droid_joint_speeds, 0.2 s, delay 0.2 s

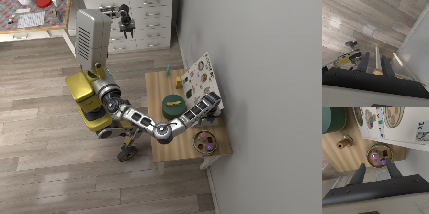R joints 119 69 -114 76 -88 100 -60, 437 -515 195, -6 -13 -99, 90 -44 0, 58. L joints 97 70 -83 108 97 -102 -69, 400 336 191, 0 0 -100, 96 -30 0, 34. Torso joints 325. Base. Camera 1 -734 1200, 24 39 -89, 84 -54 -1

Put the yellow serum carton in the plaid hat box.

[-0.05, -0.35, 0.06, 0.16, 0.35, -0.04, 1.49, 0.47, 0.00, 0.00, 0.00, 0.00, 0.00, 0.00, 0.00, 0.69, 0.000, 0.000, 0.000, 0.00]
